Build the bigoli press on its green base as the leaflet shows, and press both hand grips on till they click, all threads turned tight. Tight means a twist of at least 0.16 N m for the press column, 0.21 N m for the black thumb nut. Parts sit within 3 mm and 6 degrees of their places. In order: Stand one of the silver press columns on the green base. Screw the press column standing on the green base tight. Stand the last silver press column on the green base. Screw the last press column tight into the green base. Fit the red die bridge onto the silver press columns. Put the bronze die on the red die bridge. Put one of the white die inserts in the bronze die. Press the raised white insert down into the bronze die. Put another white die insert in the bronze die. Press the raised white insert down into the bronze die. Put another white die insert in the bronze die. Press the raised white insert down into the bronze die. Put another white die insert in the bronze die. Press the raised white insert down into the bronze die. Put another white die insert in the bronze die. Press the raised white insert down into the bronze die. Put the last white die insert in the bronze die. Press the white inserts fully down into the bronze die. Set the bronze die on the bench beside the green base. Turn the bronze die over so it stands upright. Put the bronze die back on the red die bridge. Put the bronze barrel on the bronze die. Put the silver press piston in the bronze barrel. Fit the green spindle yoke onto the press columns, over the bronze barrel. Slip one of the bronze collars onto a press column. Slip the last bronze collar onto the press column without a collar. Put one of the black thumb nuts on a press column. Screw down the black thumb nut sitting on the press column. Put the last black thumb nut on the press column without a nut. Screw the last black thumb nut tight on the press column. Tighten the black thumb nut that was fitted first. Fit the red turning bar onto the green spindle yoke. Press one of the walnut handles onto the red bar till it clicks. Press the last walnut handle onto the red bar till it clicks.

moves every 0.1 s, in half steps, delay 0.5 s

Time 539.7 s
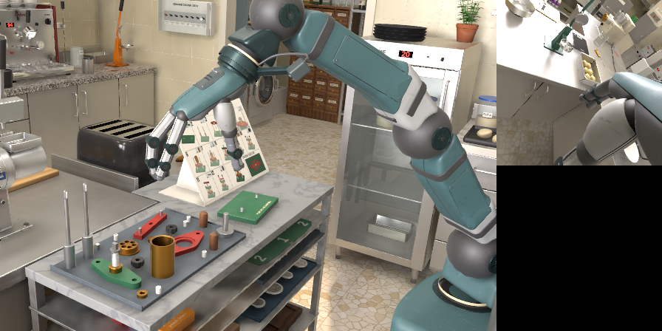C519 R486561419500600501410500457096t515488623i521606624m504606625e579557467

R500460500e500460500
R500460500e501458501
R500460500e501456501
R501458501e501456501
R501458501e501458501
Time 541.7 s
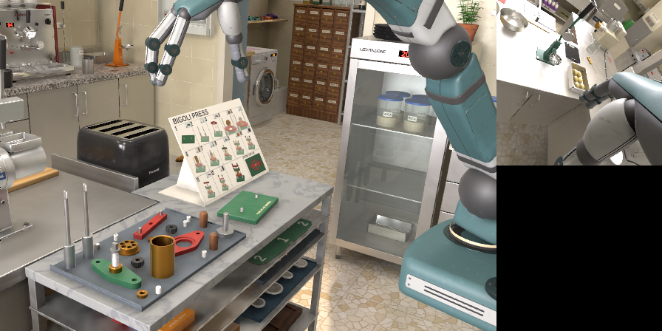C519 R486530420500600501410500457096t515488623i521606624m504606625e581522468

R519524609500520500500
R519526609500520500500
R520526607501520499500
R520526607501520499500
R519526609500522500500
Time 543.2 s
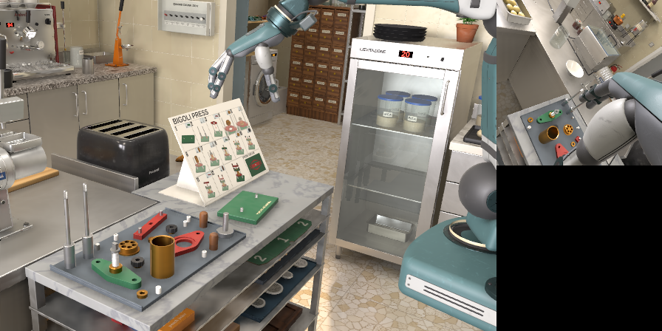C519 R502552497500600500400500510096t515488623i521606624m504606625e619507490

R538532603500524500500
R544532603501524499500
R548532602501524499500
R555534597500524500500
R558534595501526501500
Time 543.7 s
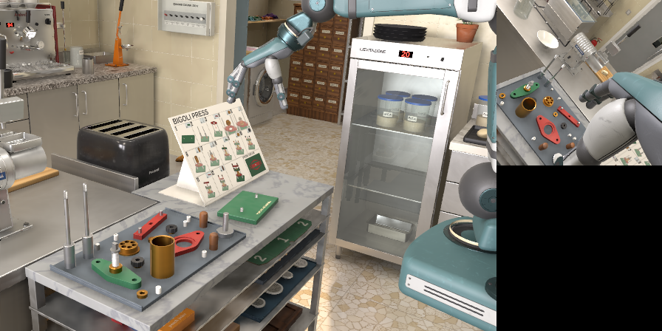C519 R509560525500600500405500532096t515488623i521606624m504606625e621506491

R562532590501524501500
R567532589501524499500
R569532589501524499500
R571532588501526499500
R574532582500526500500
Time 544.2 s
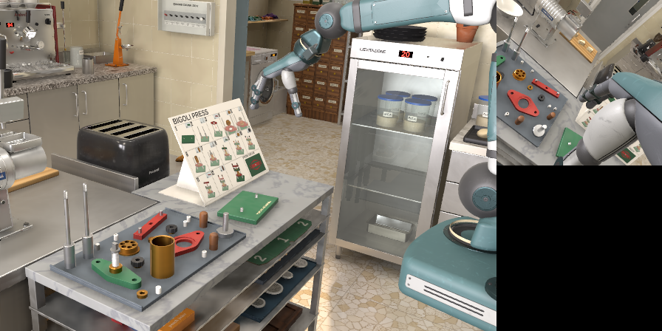C519 R521570550500600499415500553096t515488623i521606624m504606625e622506492

R577532582501524499500
R578532580501524499500
R579534579501524499500
R582532576501524499500
R584532575500524500500
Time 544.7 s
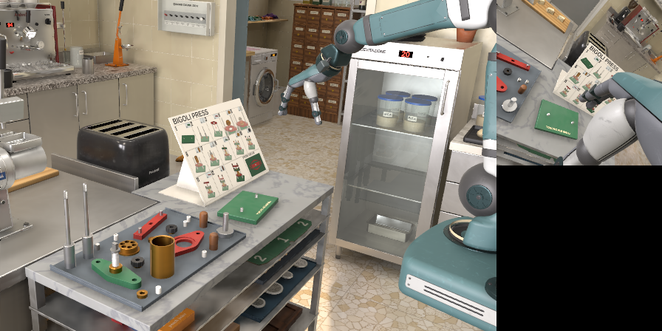C519 R539579572500600500430500572096t515488623i521606624m504606625e622506493

R585532573500524500500
R585532573501524499500
R581530569501522499500
R574528562501520499500
R558522547501514499500
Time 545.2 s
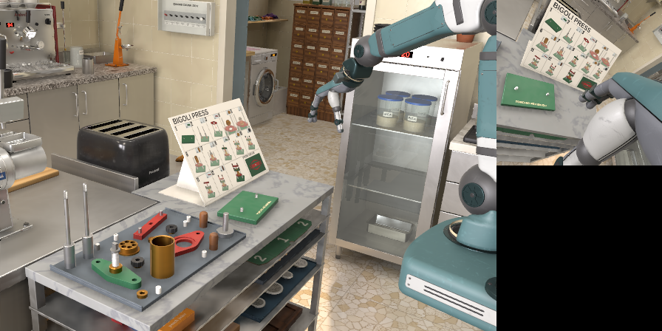C519 R559588592500600500449500586096t515488623i521606624m504606625e621507497

R538514532501508499500
R520506517
hold
hold
hold
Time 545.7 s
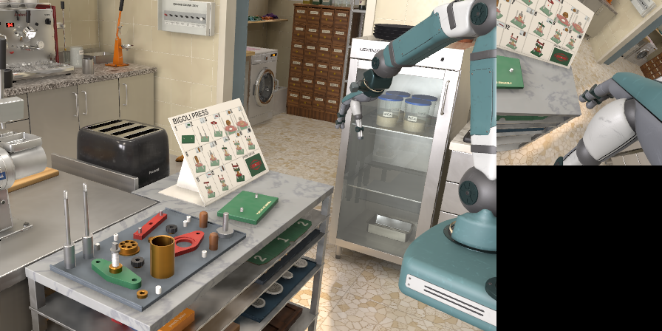C519 R579596609500600499467501595096t515488623i521606624m504606625e620508506

Rm500499500
Ri498500500m500485500
Ri496500500m500453485
Ri495500500m501445465
Rm502458453
Ri498500500m502482464
hold
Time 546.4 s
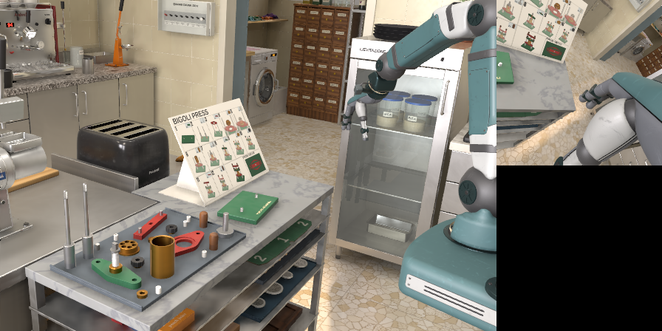C519 R583597612500600500469500595096t515488623i521606624m504606625e620509509

hold
hold
B502500503
B510500513
B520501528
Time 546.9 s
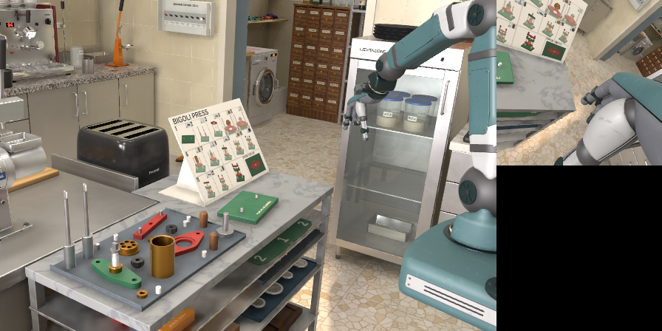C519 R583597612500600500469500595071t515488623i516604624m506545580e620509509

B530501543
R496502501500500500500 B539502553
B545502562
R497500500 B550503569
B552504573
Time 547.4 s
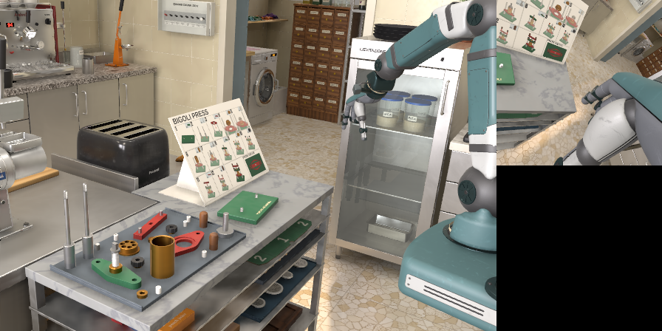C519 R580597612500600500468500595071t515488623i516605624m506543575e618509510

R497500499 B552504572
B549503567
B544503560
B538502552
B530502540
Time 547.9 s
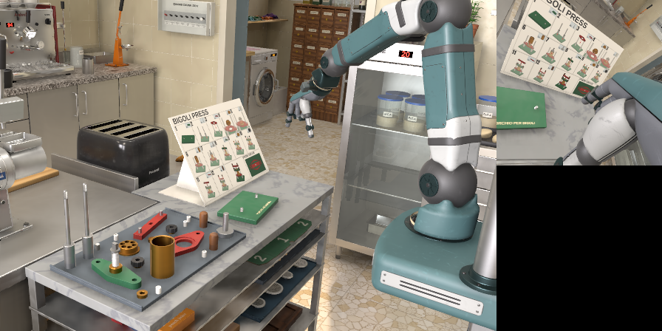C519 R536597611500600500449500586071t515488623i516605624m506543575e595509518

R504500499 B521501528
R504500501 B510501513
B502501507
R504498501 B499501513
B499501527
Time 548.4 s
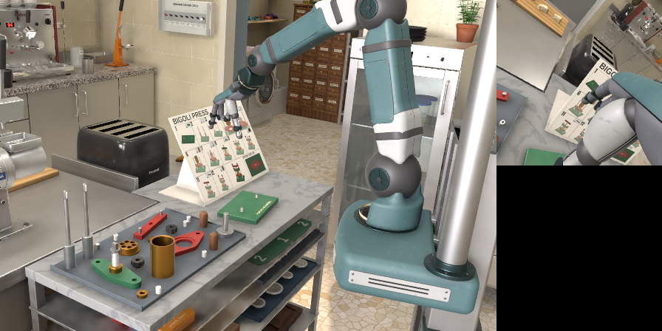C519 R486597597500600500429500571071t515488623i516605624m506543575e566509522

R498500499 B500501539
R498500498 B500501549
R500498498 B500501557
B500501565
R500500498 B500501571
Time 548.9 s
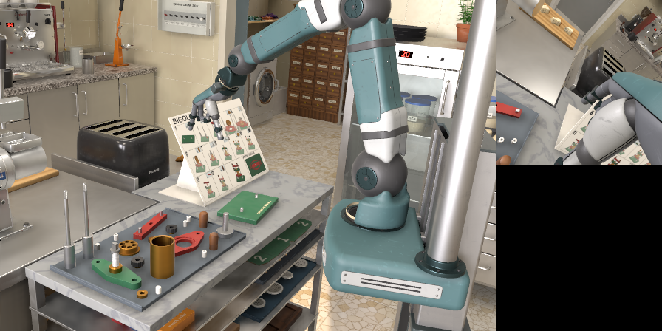C519 R475597591500600500425500566071t515488623i516605624m506543575e559509521

B500501574
B500501576
B499501576
B499501575
B500501572
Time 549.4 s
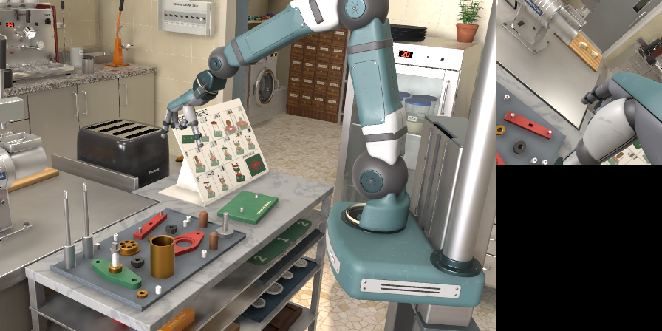C519 R460597567500600500414500550071t515488623i516605624m506543575e557509515

B500501566
B499501558
B499501548
B499501539
R499500502 B499501528
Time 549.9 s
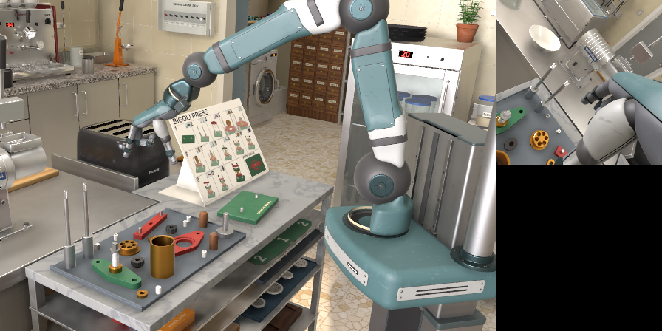C519 R448597528500600500403500524071t515488623i516605624m506543575e555509505

B499501516
R499500502
hold
hold
hold
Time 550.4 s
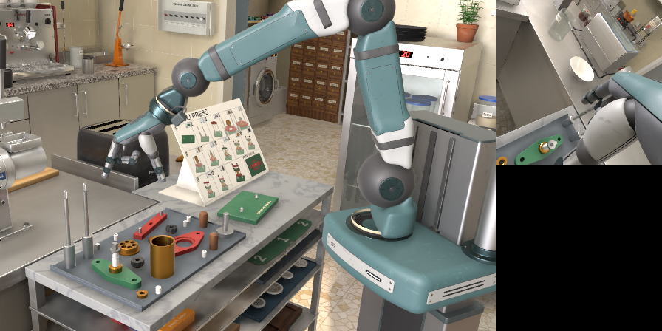C519 R446597498500600500400500503071t515488623i516605624m506543575e556509498

B500500500
E488501
E465503
E433506
E401510
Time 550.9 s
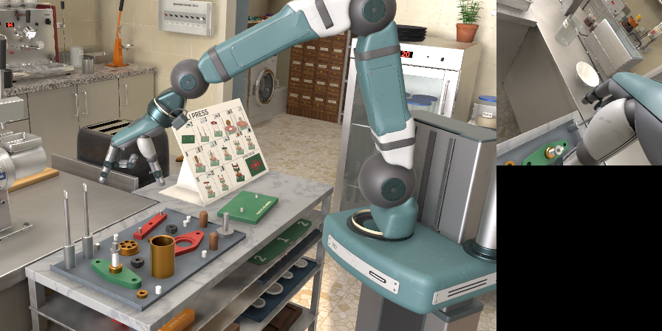C519 R446597494500600500400500500071t515488623i516605624m506543575e556509497

E375512
E357514
E351514
E357514
E374512
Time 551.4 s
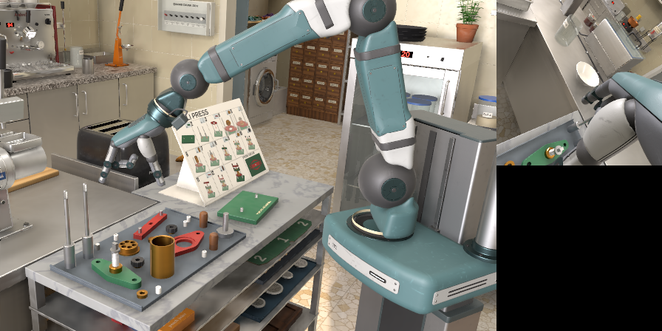C519 R446597494500600500400500500071t515488623i516605624m506543575e556509497

E401510
E435506
hold
hold
hold
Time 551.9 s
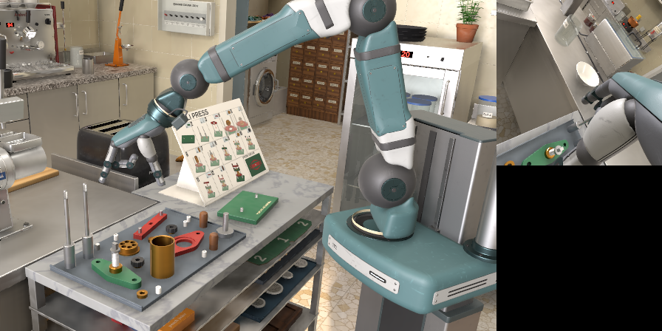C519 R446597494500600500400500500071t515488623i516605624m506543575e556509497

hold
hold
hold
R499500501t500501500i500499500
R491500508497506500500t500511501i500489501
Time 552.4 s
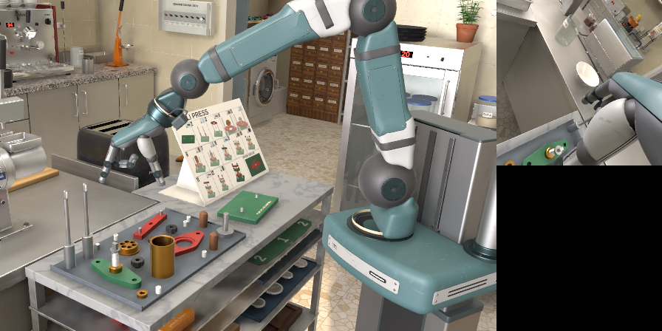C519 R446597494500600500400500500071t515488623i516605624m506543575e556509497

R484502518494512500500t500515501i500488501
R474504527492518500500t500515501i500485501
R463504537489524502500t500513500i500486500
R456504544487528504500t500513500i500487500
R455506548486528502500t500513500i500488500
R453506549484530504500t500514499i500488499m500500498
R452506551484530507500t500502500i500496500m500500499
